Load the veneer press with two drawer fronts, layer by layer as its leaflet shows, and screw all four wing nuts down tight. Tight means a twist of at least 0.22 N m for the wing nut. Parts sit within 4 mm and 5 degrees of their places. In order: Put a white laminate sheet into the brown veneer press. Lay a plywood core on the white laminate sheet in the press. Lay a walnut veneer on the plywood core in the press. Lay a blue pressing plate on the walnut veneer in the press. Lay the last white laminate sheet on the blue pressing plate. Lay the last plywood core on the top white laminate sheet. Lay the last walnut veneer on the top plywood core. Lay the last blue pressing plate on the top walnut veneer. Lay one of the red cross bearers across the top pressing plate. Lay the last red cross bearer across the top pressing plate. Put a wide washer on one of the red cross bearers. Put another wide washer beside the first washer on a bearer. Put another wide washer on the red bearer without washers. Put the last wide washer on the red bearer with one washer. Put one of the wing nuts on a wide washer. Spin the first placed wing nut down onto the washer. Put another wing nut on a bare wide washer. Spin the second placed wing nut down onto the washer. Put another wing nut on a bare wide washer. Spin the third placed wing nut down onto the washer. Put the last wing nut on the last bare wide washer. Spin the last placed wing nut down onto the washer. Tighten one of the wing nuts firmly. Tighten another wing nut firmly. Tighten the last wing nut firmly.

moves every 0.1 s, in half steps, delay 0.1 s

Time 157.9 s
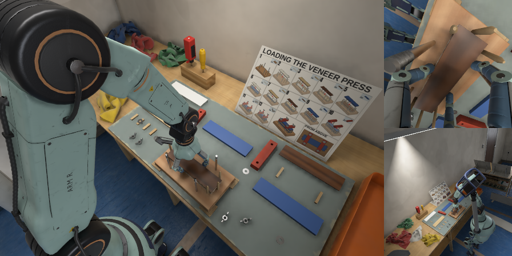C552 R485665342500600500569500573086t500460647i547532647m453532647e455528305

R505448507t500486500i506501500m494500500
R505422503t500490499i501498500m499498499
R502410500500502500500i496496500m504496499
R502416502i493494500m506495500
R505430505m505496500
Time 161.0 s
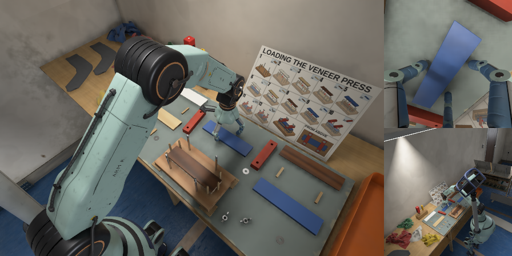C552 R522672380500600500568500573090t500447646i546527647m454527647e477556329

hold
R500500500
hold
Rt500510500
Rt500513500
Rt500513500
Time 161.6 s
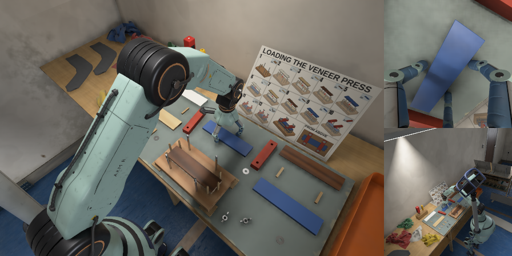C552 R521674380500600500568500573086t500452646i546526647m454527647e477557329

Rt500512500
Rt500512500
Rt500513499
Rt500514498
Rt500516496
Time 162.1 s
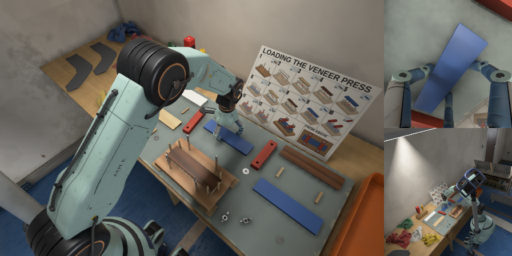C552 R521674380500600500568500573082t500462648i546530647m454529646e477557329

Rt500517495
Rt500517495
hold
hold
R500486500
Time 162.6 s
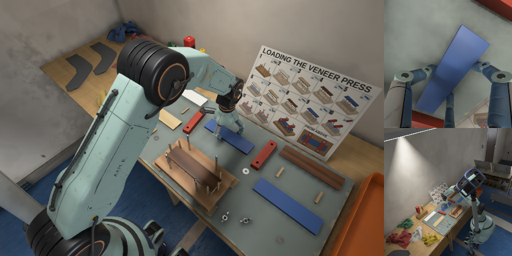C552 R521674380500600500568500573082t500466647i546533646m454533646e477557329

R498468498
R490452490
R480442477
R469430465
R460424456
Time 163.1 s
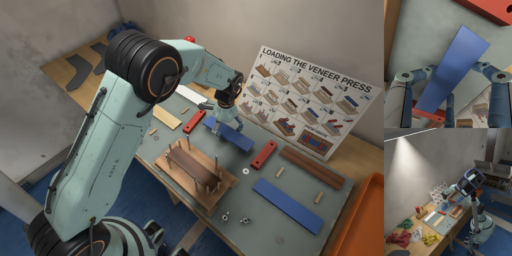C552 R519665378500600501568500573082t500466647i546533646m454533646e474550325

R455422453
R455422451
R455424453
R457432455
R460448456
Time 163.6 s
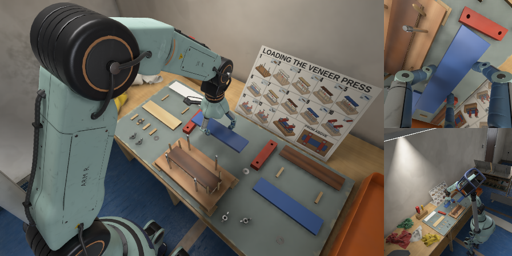C552 R507643365500600501568499573082t500466647i546533646m454533646e458530308

R460466456
R452482448
R442492439
R440502437
R445506441
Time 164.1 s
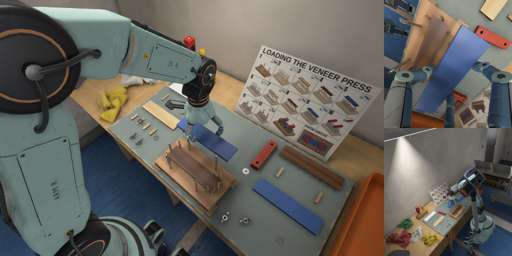C552 R495636352500600501568499573082t500466647i546533646m454533646e449524297

R455508451
R467510463
R482520481
R495532495
R500540500
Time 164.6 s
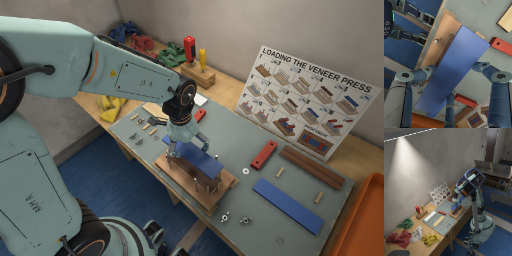C552 R484639341500600501568499573082t500466647i546533646m454533646e442521289

R500542500
R500536500
R500526500
R500512500
hold
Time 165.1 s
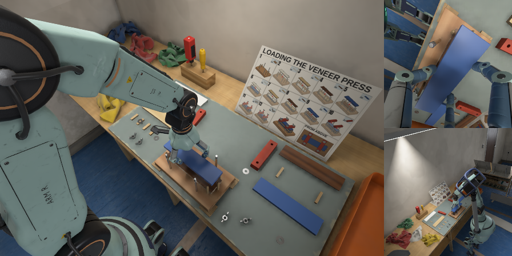C552 R484649341500600500568500573082t500466647i546533646m454533646e447523295

hold
hold
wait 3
R500502500
R500506500
R500510500
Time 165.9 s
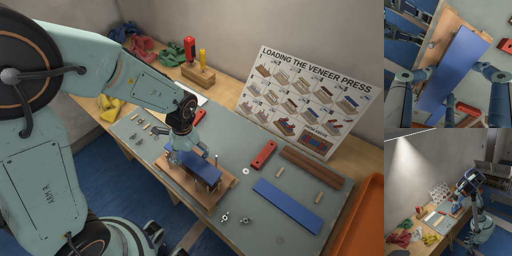C552 R484650341500600500568500573082t500466647i546533646m454533646e448523296

R500514500
R500520500
R498524498
R498524500
R500524500
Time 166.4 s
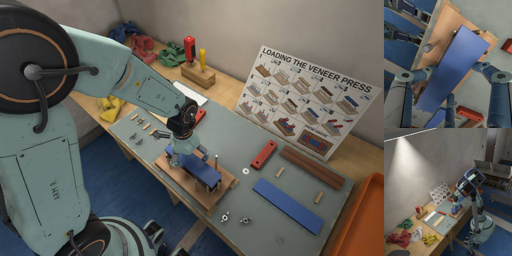C552 R484656341500600500568500573082t500467647i546534646m454533646e451525299

R500526500
R500524500
R500518500
R500510500
hold
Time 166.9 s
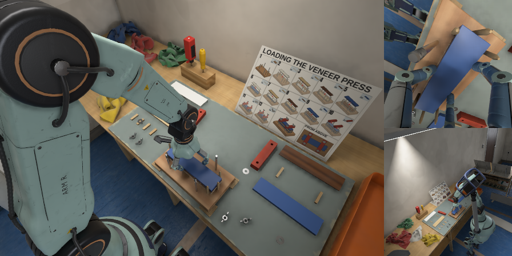C552 R484662341500600500568500573082t500467647i546534646m454533646e454527303

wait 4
R500500500t500499500i500496500m500497500
Rt500501500i500500501m500500501
Rt500498500i502501500m498501500
Rt500497500i504502500m496502500
Rt500487499i509502499m491502499
R500496500t500482499i509500500m491500500
R505478505t500487499i505498500m496498500
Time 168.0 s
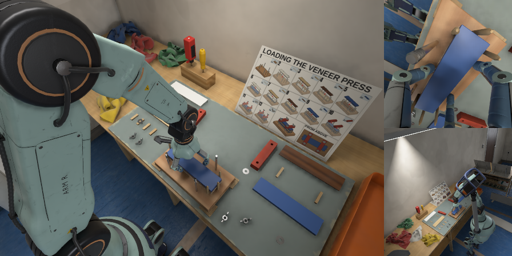C552 R484662341500600500568500573092t500460647i550535646m450535646e454527303

R510456510i499496500m502495500
R507434507t500499500i496495500m506494500
R502420502i493495500m507494500
R502420502i493495500m506496500
R501434506500500500500
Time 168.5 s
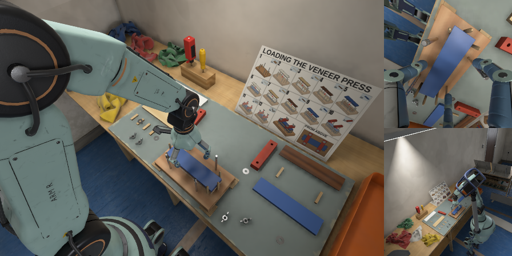C552 R486646342500600501568499573096t500447647i550530646m451528646e445522293

R501454518500494500500
R499470531500484500500
R501486551498462500500
R499496565498442500500
R499500573500430500500
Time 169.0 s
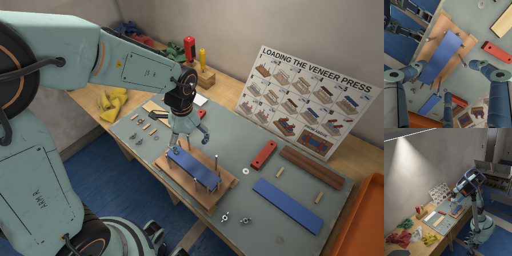C552 R486637351500600500552500585091t500447647i547527646m454527646e446522295

R499502573502426502500
R499502573500426502500
R499502573500426500500
R499506573502426500500
R499510573502424500500
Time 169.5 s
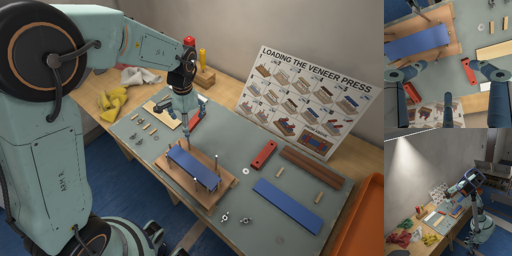C552 R485637368500600500493500600091t500447647i547527646m454527646e450527305

R499520573500424500500
R499530573500426500500
R499534573502426502500
R498534571502424502500
R498536571500424500500
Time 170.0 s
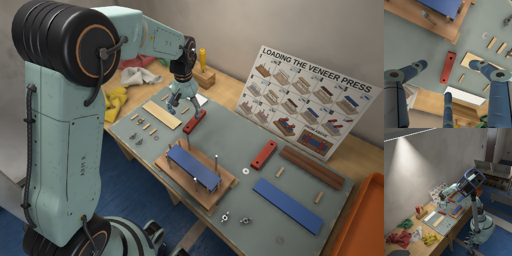C552 R485643388499600500430500571091t500447647i547527646m454527646e454536320

R499536573500424500500
R499534573502426500500
R499534573502424500500
R499534573502426500500
R498536571502426500500
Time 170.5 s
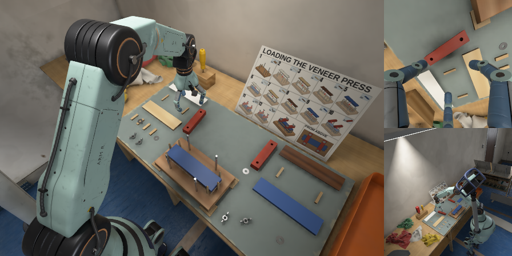C552 R484653410500600499400500500091t500447647i547527646m454527646e457554339

R499536573502426500500
R499534573500428500500
R499536573500430500500
R500536571502436502500
R501530561502458502500
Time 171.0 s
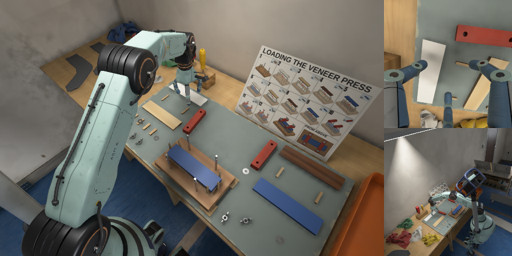C552 R484662428500600498418499443091t500447647i547527646m454527646e458571351

R500522547502480500500
R499512527
hold
hold
hold
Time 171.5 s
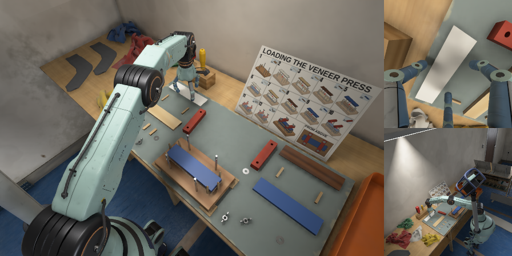C552 R484667438500600499432499427091t500447647i547527646m454527646e458587357

hold
hold
hold
R498518500
R494534501
R494536499
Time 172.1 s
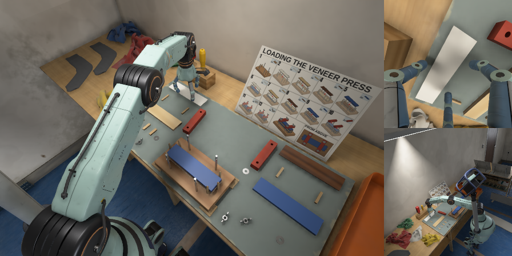C552 R484668438500600500432500427091t500447647i547527646m454527646e458588357

R498526498
R500514500
hold
R500500500
hold
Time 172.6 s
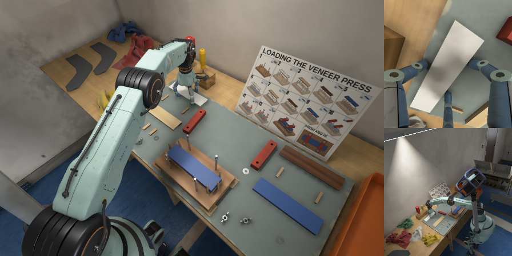C552 R483674438500600500432500427091t500447647i547527646m454527646e458590358

Rt500508500
Rt500509500
Rt500509500
Rt500508500
Rt500507500
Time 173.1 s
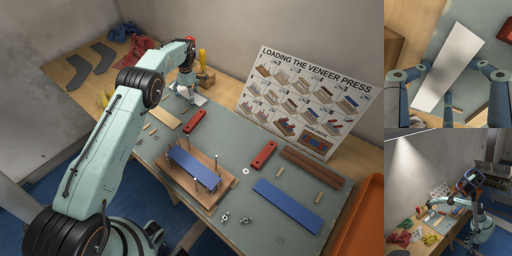C552 R483674438500600500432500427085t500456647i547527646m454527646e458590358

Rt500507500
Rt500508499
Rt500509499
Rt500510498
Rt500510498
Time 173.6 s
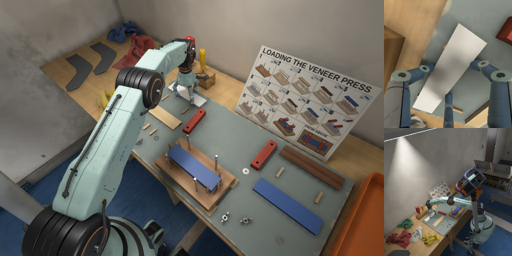C552 R483674438500600500432500427083t500461647i547529646m454529646e458590358

Rt500510497
hold
hold
R500484498
R501466496500502500500
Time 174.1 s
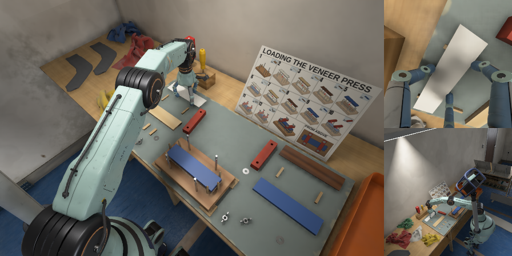C552 R483673438500600499432499427083t500463646i547531646m454531646e458590358

R501454484502508500500
R500454467500516500500
R500458455500530500500
R501468449500544500500
R501474447500550500500
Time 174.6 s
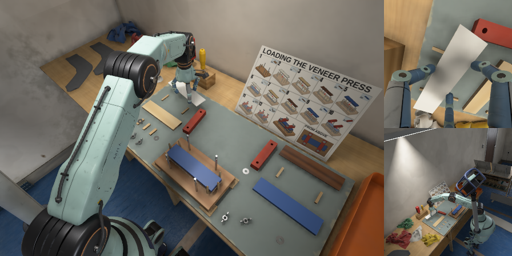C552 R483662430500600500420500440083t500463646i547531646m454531646e457575353

R501476449498550500500
R499476451498550500500
R501476451498550500500
R501476449500550500500
R501476449500550500500
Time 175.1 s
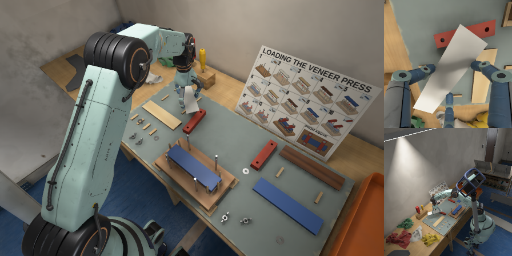C552 R484656417500600500401500484083t500463646i547531646m454531646e457559343

R499476451498550500500
R499476451498550500500
R501478451500550500500
R501478451500550500500
R501476451498550500500
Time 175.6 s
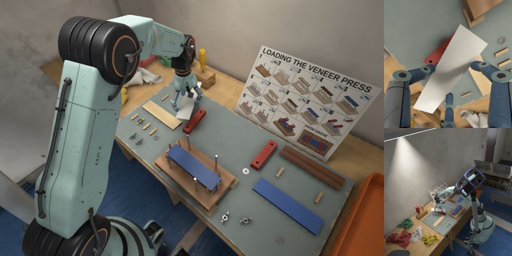C552 R484650403500600500405500531083t500463646i547531646m454531646e456547333

R501476451498548502500
R501478451500548502500
R501478451500550500500
R499476451498550500500
R499476451498550500500
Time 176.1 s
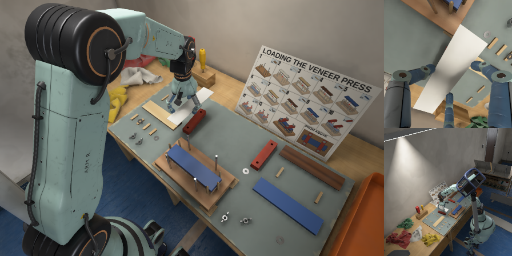C552 R484643389499600500433499574083t500463646i547531646m454531646e454536320

R501478451500550500500
R501478449500550500500
R501480449498550500500
R501484451498550500500
R501488451500550500500
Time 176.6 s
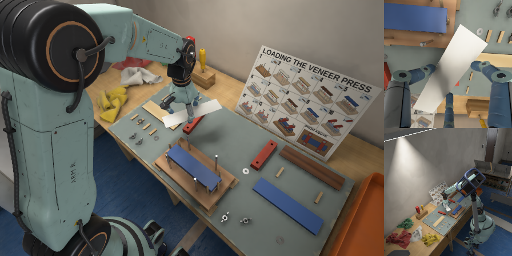C552 R484638376499600501470499595083t500463646i547531646m454531646e452530311

R499494451500548500500
R499498449500550500500
R499500451498550500500
R501500451498550500500
R501500451500550500500
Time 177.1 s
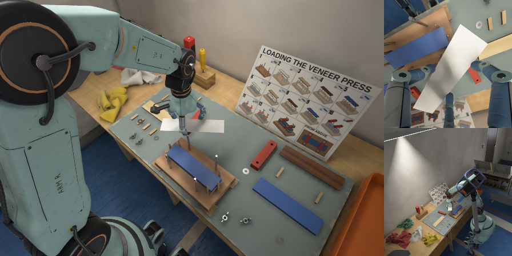C552 R484637362499600501521499598083t500463646i547531646m454531646e448524300

R501500451500548500500
R501502449500550500500
R501506447500548500500
R500510445500544500500
R499512447498532500500
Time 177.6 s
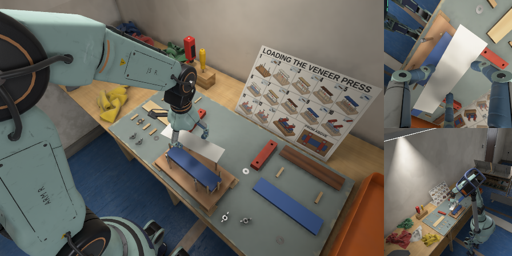C552 R485638349500600502559499581083t500464646i547531646m454531646e445522294

R500516453498520500500
R501524473
R501532492
R500540500
R500544500
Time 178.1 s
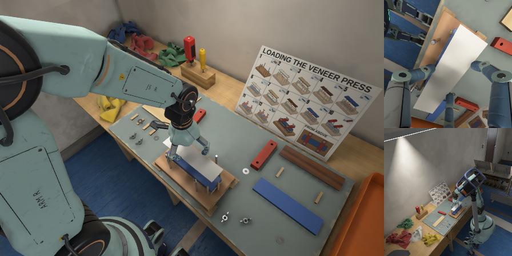C552 R485645341500600501569499573083t500463646i547531646m454531646e445521292

R498536500
R500526500
R500512500
R500504500
hold
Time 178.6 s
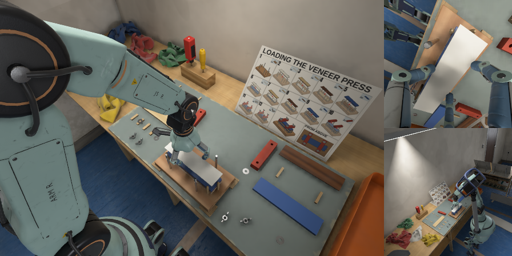C552 R485652341500600501569499573083t500463646i547531646m454531646e449524297

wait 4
R500502500502500500500
R500506500504500497500
R500510500
R498514500
R500520500
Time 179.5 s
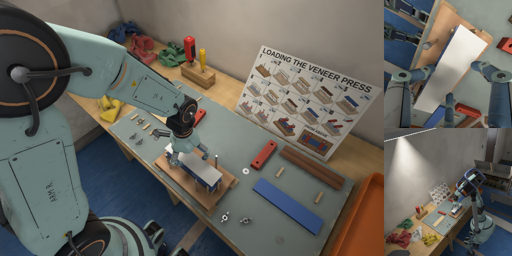C552 R485653341501600503569497573083t500463646i547531646m454531646e449524297

R500524500
R500526500
R500524500
R500516500
R500510500
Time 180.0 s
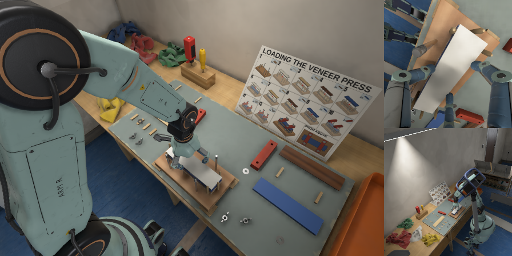C552 R485660341501600503569497573083t500463646i547531646m454531646e453526302

hold
R500502500
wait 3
Rt500501500i500498500m500498500
Rt500500499i500500501m500500501
Rt500498500i502501500m498501500
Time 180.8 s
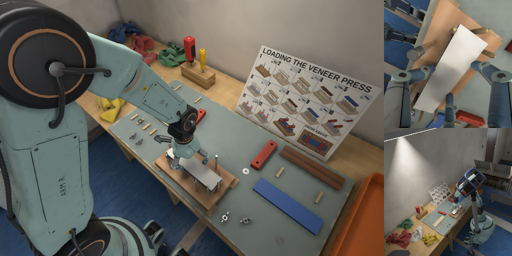C552 R485661341501600503569498573083t500463646i547531646m454531646e453526302

R500496500t500497500i504502500m496502500
R503474504t500489501i506502500m494502500
R505448505t500486500i504500500m496500500
R505428503i500497500m500497500
R502418502t500495500i496495500m504495500
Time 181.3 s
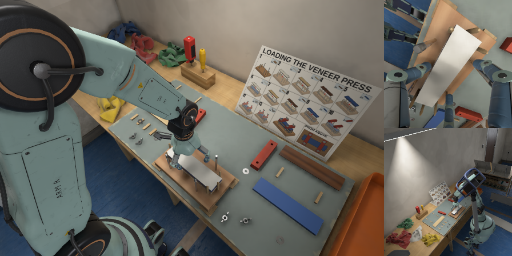C552 R485655342501600503569497573097t500452647i552533647m449533647e450524299

R499426504i494495500m505495500
R496442511
R488464526i497498500
R481480544m501499500
R471490564
